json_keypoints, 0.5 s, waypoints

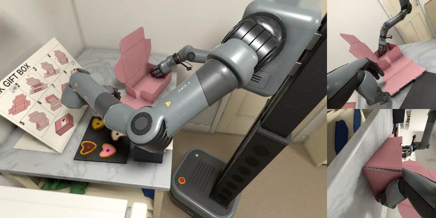R 536 -102 27, 77 -2 -64, 2 100 -1, 7, tips 16 35 123, 24 57 124, 6 59 124, -14 60 122. L 525 268 59, 3 -29 -96, -11 95 -29, 47, tips 17 -15 124, 26 -78 125, 6 -80 125, -15 -79 121. Base. Camera 33 660 646, 35 -61 -71, -84 -55 6
{"right": {"points": [443.2, -99.1, 103.7, 535.4, -114.9, 27.3, 535.9, -88.2, 27.1], "thumb": [16.4, 34.9, 123.0], "index": [24.5, 57.4, 123.5], "middle": [5.6, 58.9, 124.1], "ring": [-13.7, 59.7, 121.6]}, "left": {"points": [521.3, 302.6, 174.1, 521.6, 299.4, 49.6, 529.0, 235.7, 69.3], "thumb": [17.1, -15.4, 123.6], "index": [26.4, -78.4, 124.6], "middle": [5.6, -79.6, 124.8], "ring": [-15.5, -79.5, 121.2]}, "base": [0.0, 0.0, 0.000]}

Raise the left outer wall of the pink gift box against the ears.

{"right": {"points": [439.1, -96.4, 87.5, 534.9, -109.9, 15.8, 535.5, -89.9, 15.7], "thumb": [17.4, 42.8, 120.8], "index": [24.5, 56.0, 122.9], "middle": [5.6, 56.6, 123.3], "ring": [-13.7, 56.6, 120.5]}, "left": {"points": [522.4, 300.5, 140.1, 524.6, 286.8, 16.3, 531.7, 225.4, 41.1], "thumb": [17.1, -15.1, 123.5], "index": [26.4, -78.2, 125.1], "middle": [5.6, -78.3, 124.5], "ring": [-15.6, -79.2, 121.2]}}
